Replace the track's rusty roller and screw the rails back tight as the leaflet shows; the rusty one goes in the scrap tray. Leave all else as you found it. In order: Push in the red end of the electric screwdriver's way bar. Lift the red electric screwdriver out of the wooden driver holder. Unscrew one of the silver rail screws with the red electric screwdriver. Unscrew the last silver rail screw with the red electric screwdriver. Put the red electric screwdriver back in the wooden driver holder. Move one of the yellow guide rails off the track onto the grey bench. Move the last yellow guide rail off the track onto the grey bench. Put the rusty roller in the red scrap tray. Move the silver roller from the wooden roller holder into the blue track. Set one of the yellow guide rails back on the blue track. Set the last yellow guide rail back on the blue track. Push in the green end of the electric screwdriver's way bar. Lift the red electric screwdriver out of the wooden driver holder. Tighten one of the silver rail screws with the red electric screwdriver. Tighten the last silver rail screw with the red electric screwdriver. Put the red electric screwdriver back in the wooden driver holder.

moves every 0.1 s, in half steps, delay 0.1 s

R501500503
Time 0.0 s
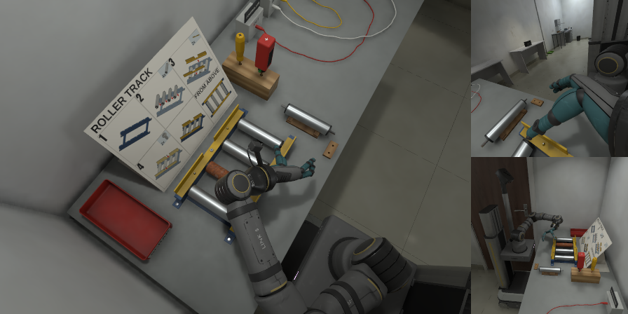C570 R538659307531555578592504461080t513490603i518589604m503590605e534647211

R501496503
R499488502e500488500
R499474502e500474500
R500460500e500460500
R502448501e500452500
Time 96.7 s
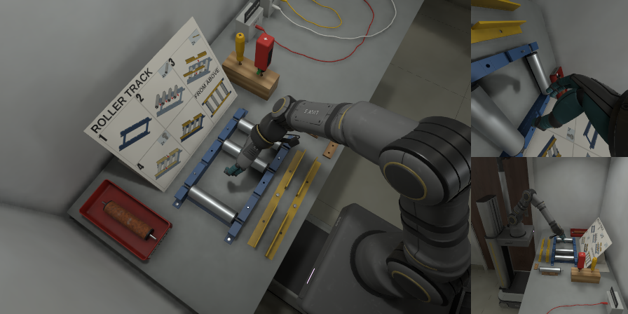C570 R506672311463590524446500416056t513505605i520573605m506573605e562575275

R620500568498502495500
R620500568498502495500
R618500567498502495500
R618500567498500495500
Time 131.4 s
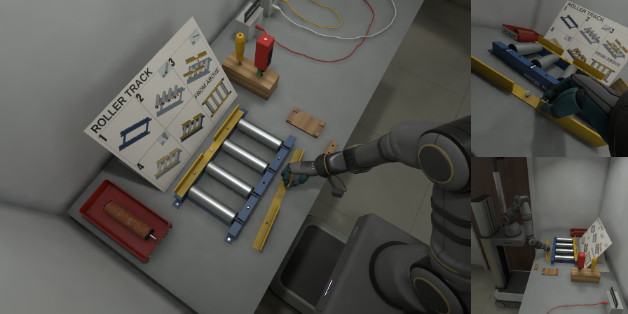C570 R541693297475592471410490542000t513533604i520544605m505544604e577580277

hold
hold
Rt505530483
hold
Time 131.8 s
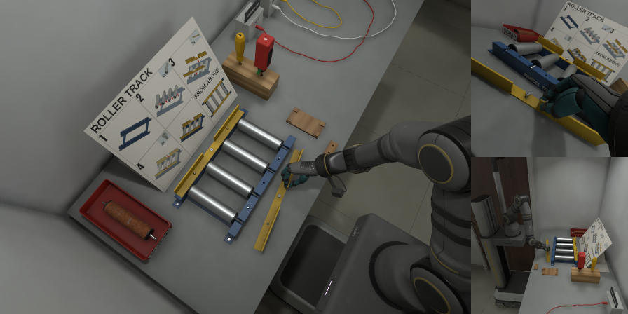C570 R541693297475592471410490542000t513533604i521544606m505544604e577580277

hold
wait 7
R499498502497500501500
R499496502494500504500
R501492503489500506500
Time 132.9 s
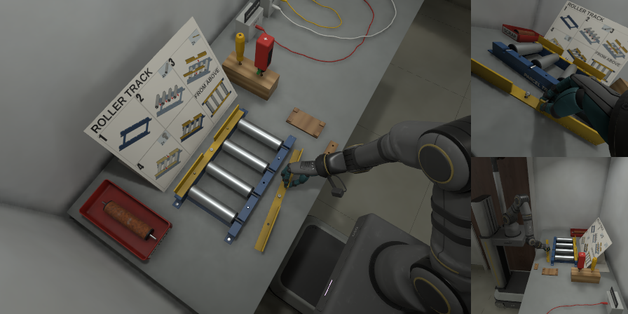C570 R541693297475592470410490542000t513533604i521544606m505544604e577580277

R501484503486500509500
R501476503486500509500
R501468503489500506500
R501460503
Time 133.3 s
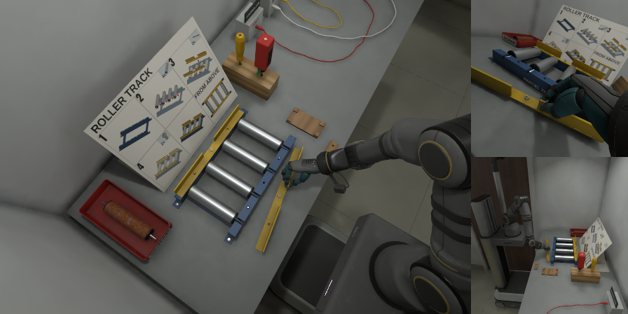C570 R540691297471589464411488543000t513533604i521544606m505544604e578581278

R502462501
R500468500
R500478500
hold
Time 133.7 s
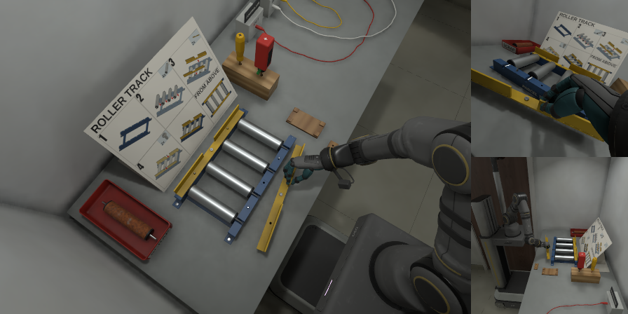C570 R541685297470587462411488543000t513533604i521544606m505544604e579577275

R500494500
R500496500
hold
hold
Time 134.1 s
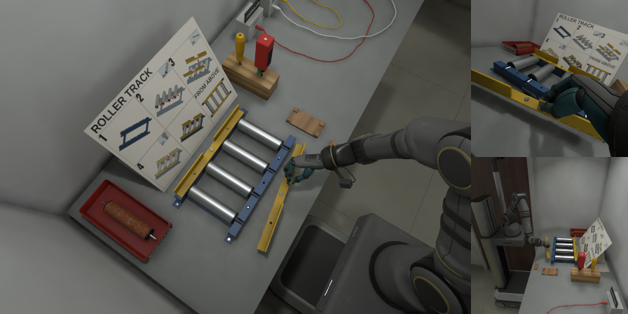C570 R541683297470587462411488543000t513533604i521544606m505544604e580576274

hold
hold
R500496500
R500492500498504499500
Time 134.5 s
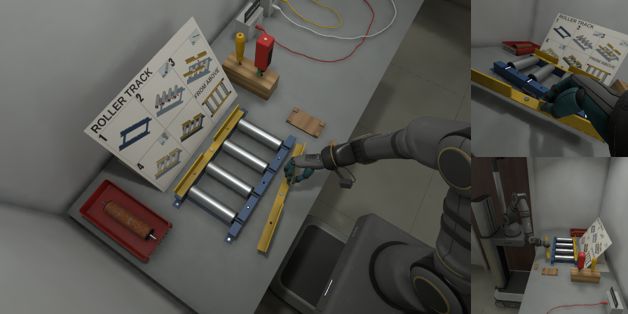C570 R541683297470587462411488543000t513533604i521544606m505544604e580576274

R503486499497508501500
R503480497497512501500
R505474498496516500500
R497468503496520499500
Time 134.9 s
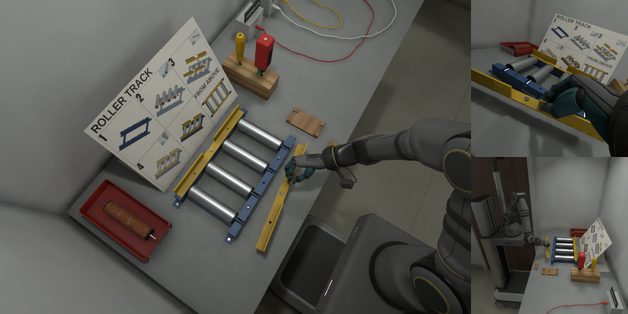C570 R541682297468587462412489547000t513533604i521544606m505544604e581574272

R487466510496522499500
R468474522496516499500
R453486533
R445496537
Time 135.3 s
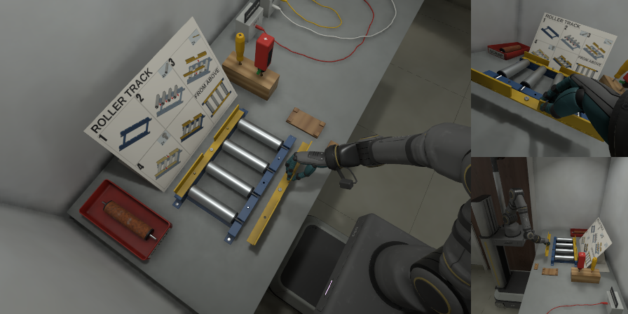C570 R538676299465587464419490557000t513533604i521544606m505544604e581571267

R448502536
R463510524
R479516515
R491516507
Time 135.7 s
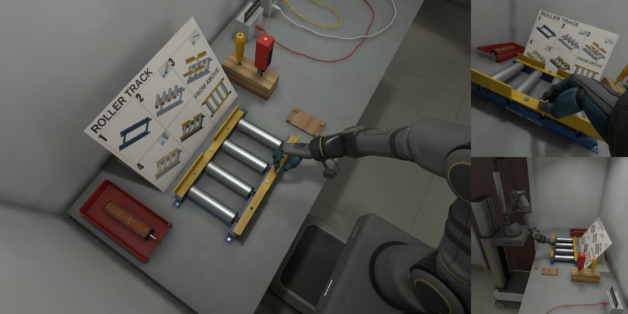C570 R530677304465586464419491558000t513533604i521544606m505544604e579573269

R497510503
hold
hold
hold
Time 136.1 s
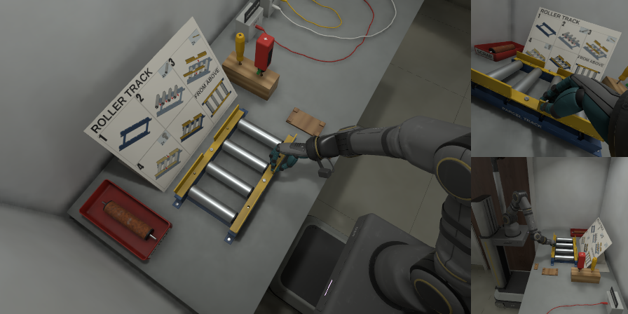C570 R529679305465586464419491558000t513533604i521544606m505544604e577575271

hold
hold
R500500500502502501500
R502502501
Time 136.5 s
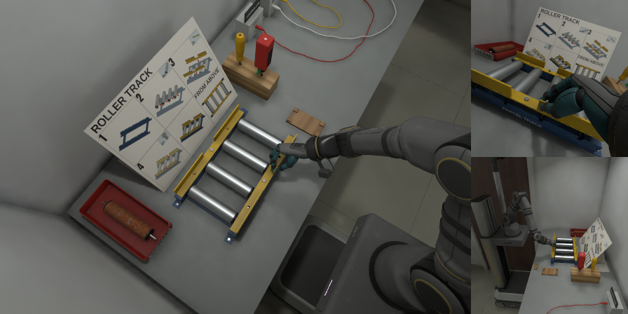C570 R529679305465586464419491558000t513533604i521544606m505544604e577575271

R502504501502502501500
R502504501
R500506500
R500508500
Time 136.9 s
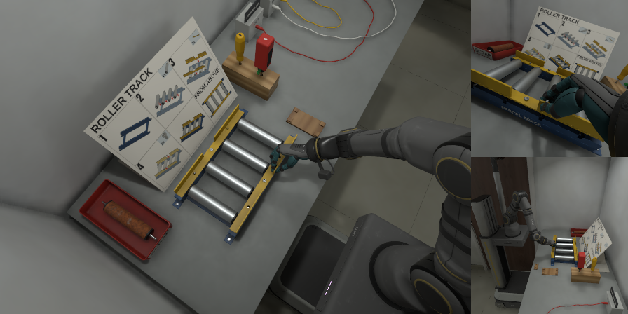C570 R530680305464587466420490559000t513533604i521544606m505544604e577575271

R499508502
R499508502
R500508500
R500506500
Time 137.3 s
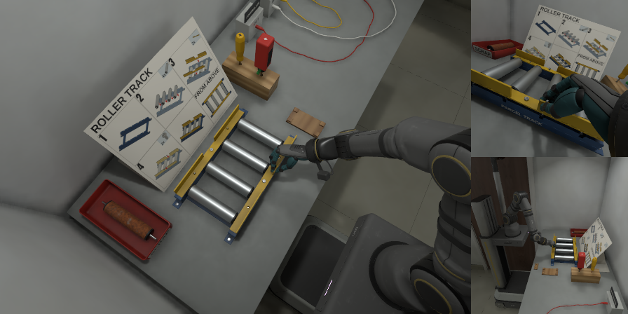C570 R529682305464587466420490559000t513533604i521544606m505544604e577576273

R500504500
hold
hold
hold
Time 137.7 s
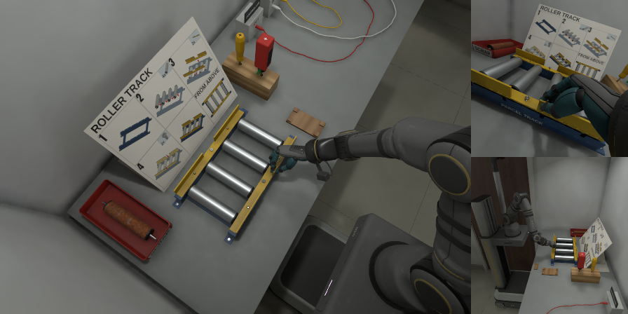C570 R529682305464587466420490559000t513533604i521544606m505544604e576576273

hold
hold
hold
R500496500
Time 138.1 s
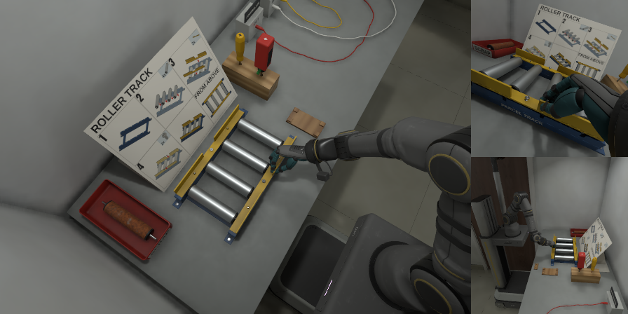C570 R529682305464587466420490559000t513533604i521544606m505544604e576577273

R500494500
R500492500
R500488500
R499486502
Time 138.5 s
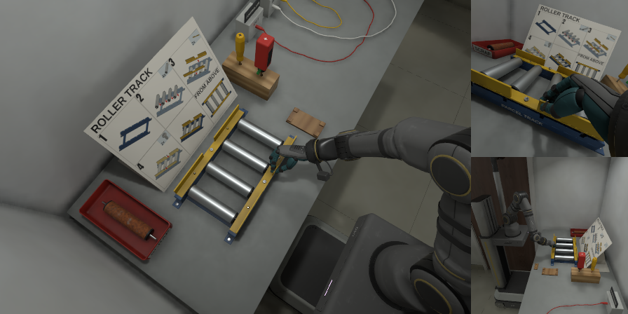C570 R529682305464587466420490559000t513533604i521544606m505544604e577576273

R499486502
R499488502
hold
R500494500
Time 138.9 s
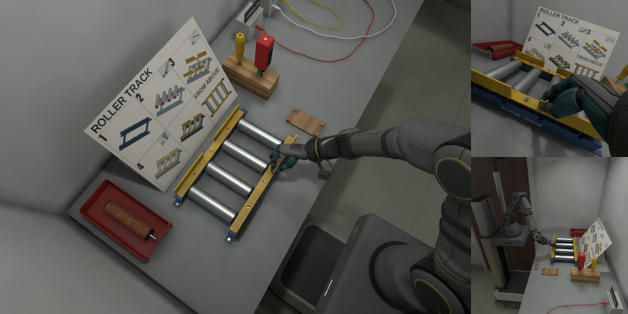C570 R529680305464587466420490559000t513533604i521544606m505544604e577575271

hold
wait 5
R500500500
R500502500
R500504500
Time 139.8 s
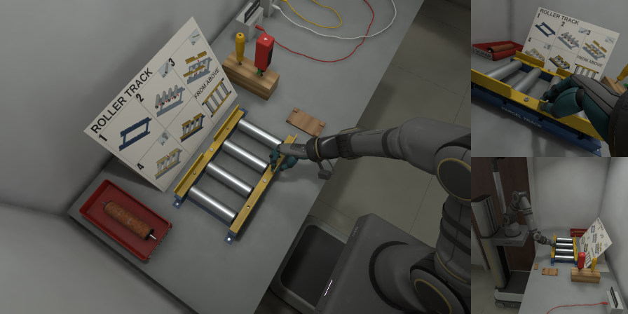C570 R529679305464587466420490559000t513533604i521544606m505544604e577575271

R500506500
R502508501
R502508501
R499508502
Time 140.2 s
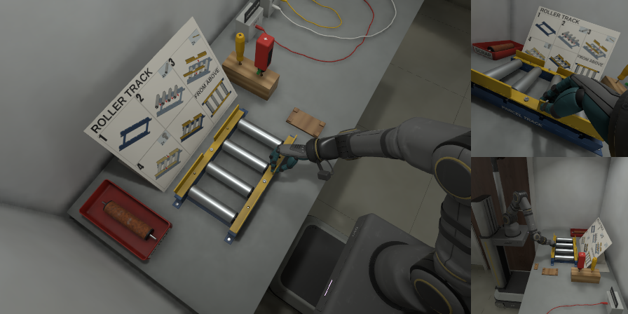C570 R529680305464587466419490558000t513533604i521544606m505544604e577575272

R499508502
R499506502
R500504500
hold
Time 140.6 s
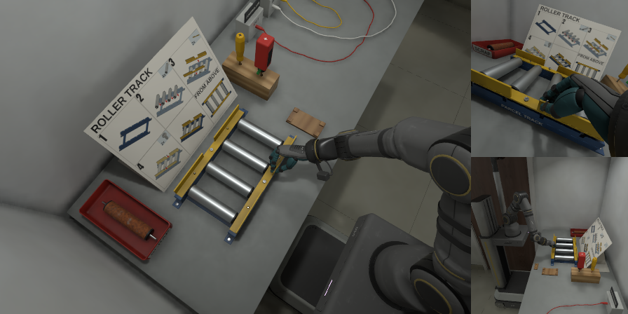C570 R529682305464587466420490559000t513533604i521544606m505544604e577576273

hold
hold
hold
R500502500
R500504500
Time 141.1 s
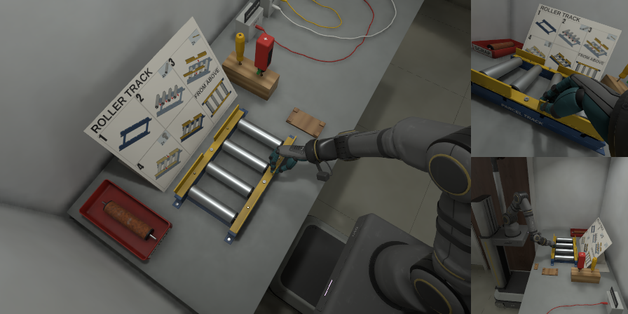C570 R529682305464587466420490559000t513533604i521544606m505544604e576576273

R500504500
R500504500
hold
hold
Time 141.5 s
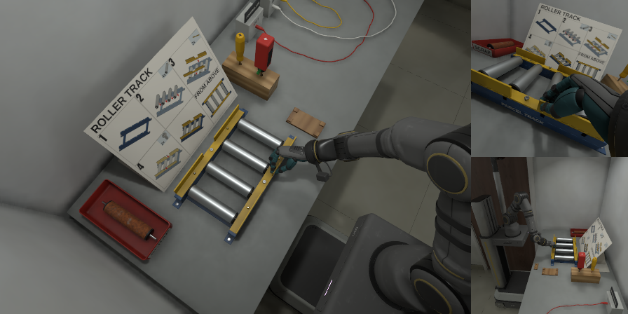C570 R529683305464587466420490558000t513533604i521544606m505544604e576577273

hold
Rt504523488i496487494m499490494
Rt501508497i499496498m500496498
Rt500499500i499501500m500501500
Ri498503500
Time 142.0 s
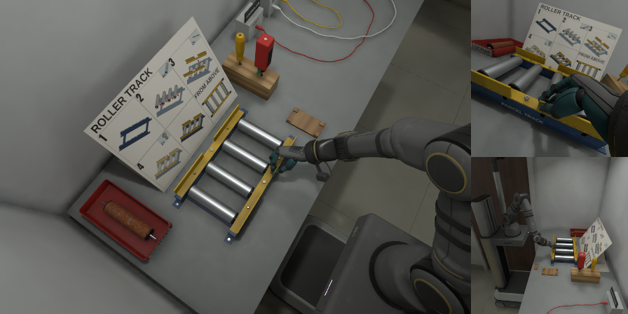C570 R529683305464587466420490559000t513532604i524543605m503544604e576577274

Rt500499500i499502500m501502500
Rt500499500i500502500m501502500
Rt500495500i499506500m501506500
Rt500489500i500513500m500511500
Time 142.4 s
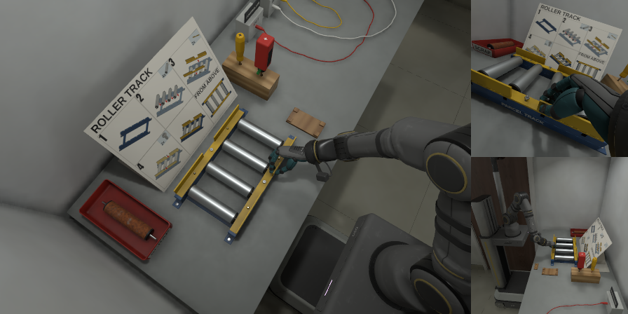C570 R529683305464587466420490559003t513530604i522546606m505546605e576577274

Rt500485500i499515499m500516500
Rt500482501i500517500m500518501
Rt500482500i499518500m500519501
Rt500481500i499519500m500518500
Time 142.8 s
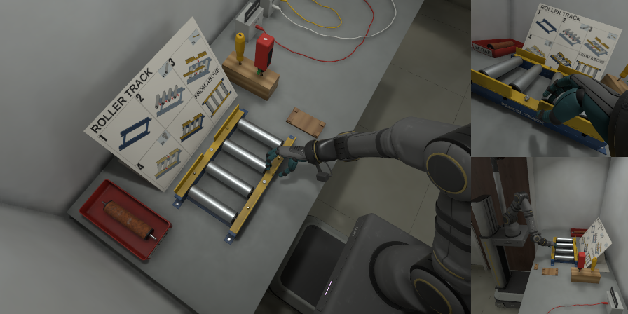C570 R529683305464587466420490559039t512513605i521565605m505565605e576577274

Rt500483500i499518500m500518500
Rt500485498i499513499m500515499
hold
Ri500504499m500505500
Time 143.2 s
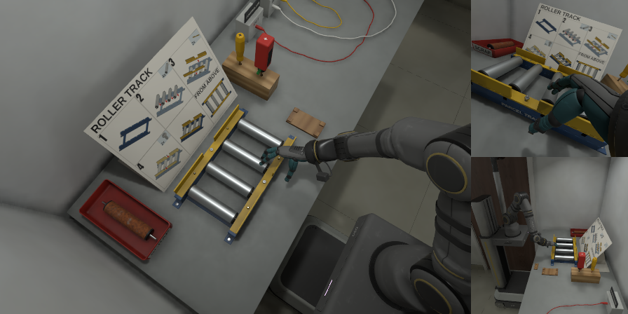C570 R529683305464587466420490559080t512493604i520586605m505587605e576577274

hold
hold
hold
hold
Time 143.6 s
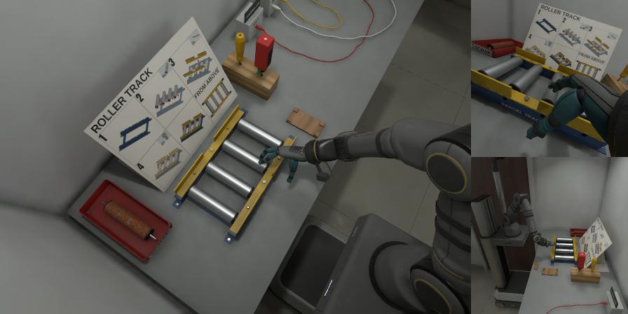C570 R529683305464587466420490559080t512490603i520588605m505590605e576577274

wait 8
R501498503
R503494503
R504488506
R509478510
R512470513500502500500
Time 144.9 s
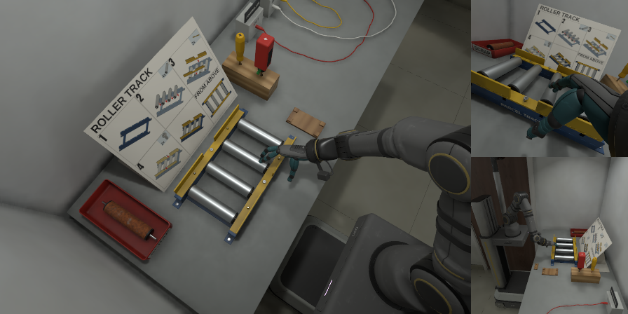C570 R530682305464587466420490559080t512490603i520588605m505590605e577577273

R514460518499508502500
R515454523498516506500
R517448532496526509500
R519446544495536513500
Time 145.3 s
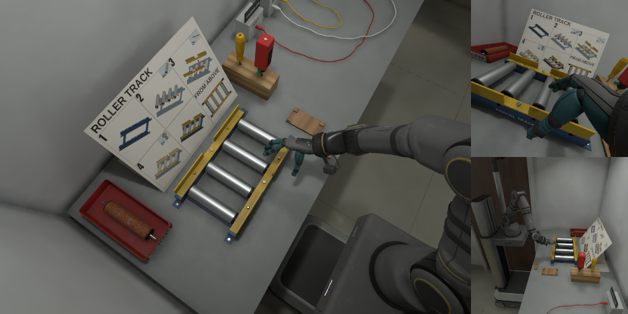C570 R532675309460586467423489563080t512490603i520588605m505590605e579573270

R521454555495542513500
R520466564494544515500
R518478569494546515500
R515486572492546514500
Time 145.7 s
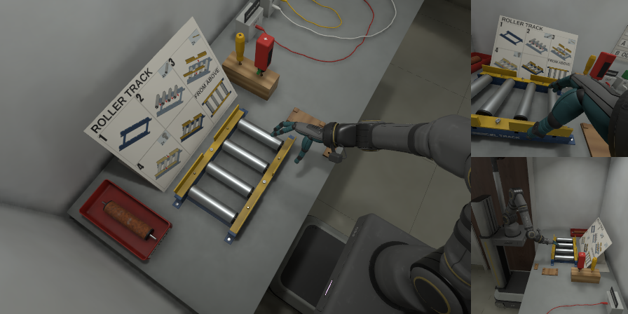C570 R536668318446581476442485580080t512490603i520588605m505590605e583570267

R515490572492546514500
R515492572494546515500
R517492573494546515500
R517494573495548513500
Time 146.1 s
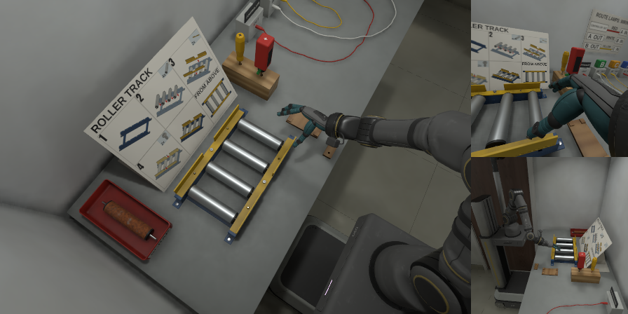C570 R538666331435575489468485593080t512490603i520588605m505590605e583572269

R515492572495548513500
R515492572495546513500
R513492572494546515500
R515494572494546515500
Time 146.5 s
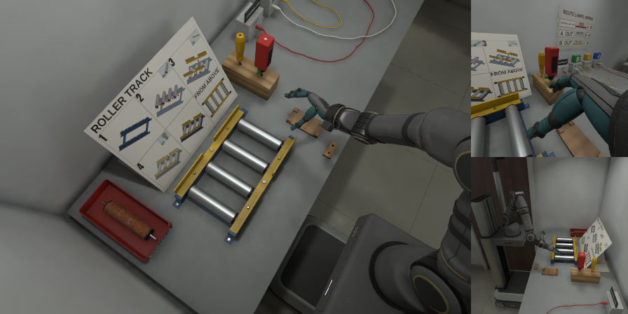C570 R541664346427568508499488599080t512490603i520588605m505590605e582574272

R513494572494548515500
R513492572494548515500
R513492572495546513500
R513492572493546512500
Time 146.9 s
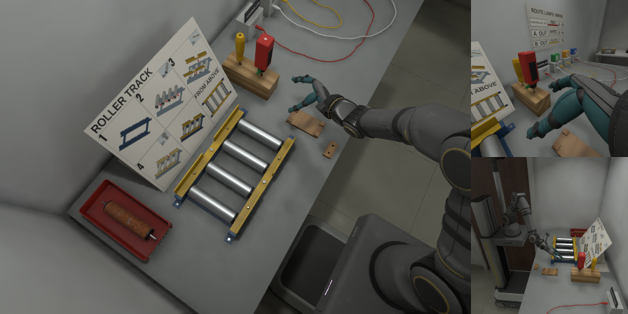C570 R543663357426563524524492597080t512490603i520588605m505590605e580575273

R513492567493544512500
R509492561495540513500
R507494548496532509500
R503496536498524506500
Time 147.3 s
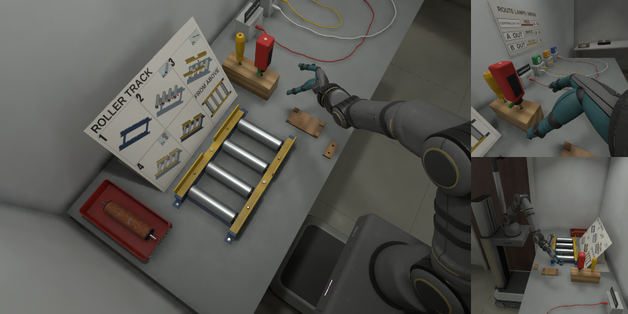C570 R546661369429558540548498588080t512490603i520588605m505590605e576578275

R501498520
hold
R501498503500502500500
hold
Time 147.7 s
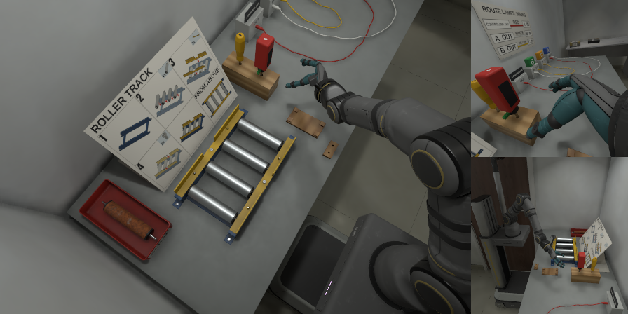C570 R546661373431558545555500584080t512490603i520588605m505590605e574580276

R500498500
hold
hold
Ri499501500
Rm499500500
Ri498501500
Rm498500500
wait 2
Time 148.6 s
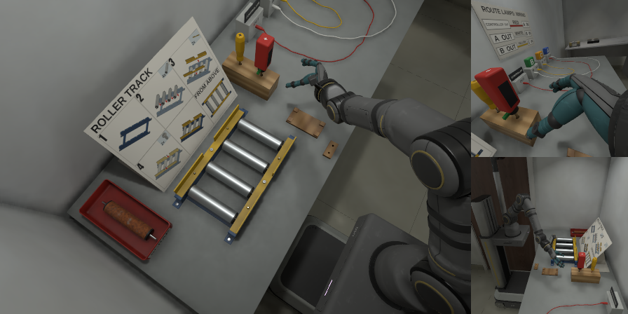C570 R546661373432558545555500584080t512490603i518588605m504590605e573580275

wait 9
R486510509t500503502i500499501m500499500
R471520521t500506502i500495501m500495500
R448534534500498500500
R437542542m500495500
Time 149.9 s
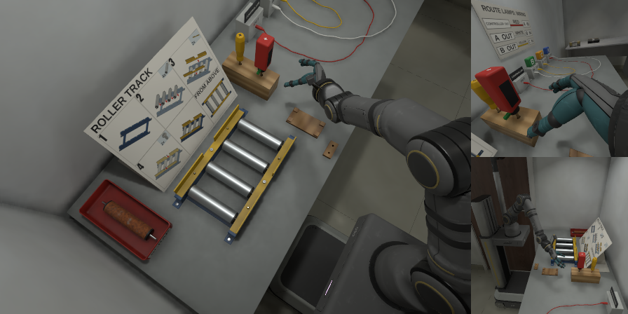C570 R544662374432558545555500584080t512492604i518586605m503588605e572582277

R432542542500496500500t500504501i500499500m500501500
R435538541t500510501i500495501m500499500
R438530538t500501500i500499500
R443524536t500505501i500496501m500496500
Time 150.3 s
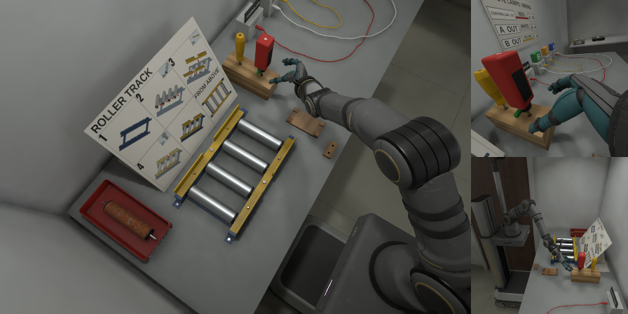C570 R534669382431558544553500585072t512499605i518582606m503585605e566592282

R455518532t500494499i500503499m500498500
R470512529
R487506527
R504502527
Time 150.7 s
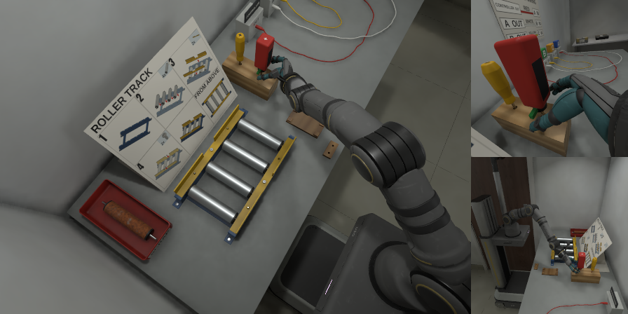C570 R525673387431558543553500585072t512498605i518582606m503583605e561600284

R513500527
R517498524
R512500518
Rt501505501
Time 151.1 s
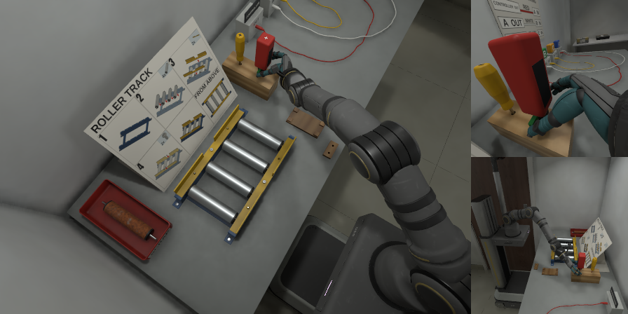C570 R526673392431558543553500585078t512492604i518583605m503583605e563603287

hold
R501498503t501505501
Rt501505501
R500498500t500504501i500497500m500498500
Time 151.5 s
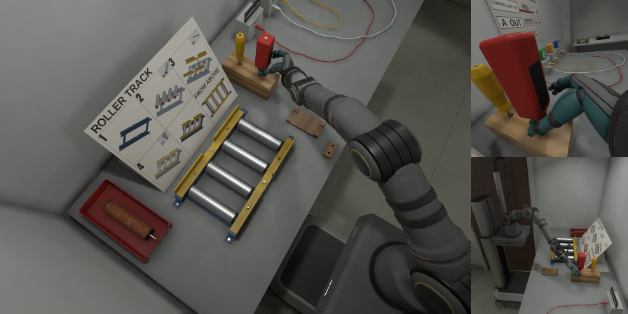C570 R527673393431558543553500585077t513493604i518583605m503583605e564604288

R493492491502498501500t500503501i500495500m500495500
R486484482502496501500t500502501i500495500
R484466481500494500500t501503501i500499500m500501500
R485454483t501512501i500495501m500499500
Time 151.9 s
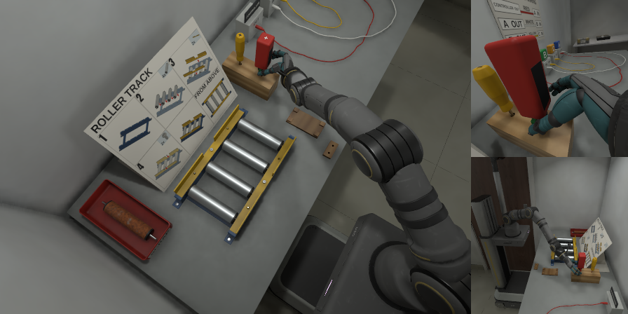C570 R526672391430557543552500585071t512495605i518578605m503579605e564602287

R490450492t501524501i500487501m500494500
R491456495t500501499i500499500m500497500
R494470498t500495499i500503499
Rt500492499
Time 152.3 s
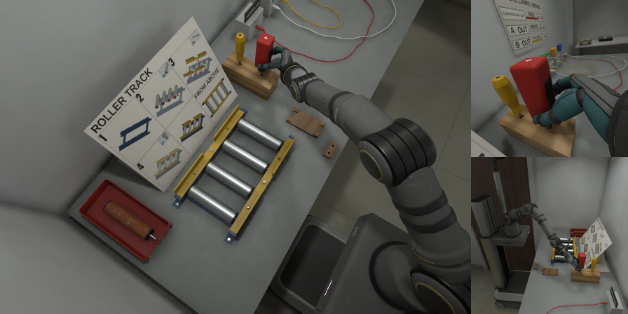C570 R524665389430557542551500586050t513510606i518570606m503575605e564597284

hold
Ri500501500
hold
Rt500501500i500497500m500497500
Rt500503500i500495500m500495500
Ri500495500
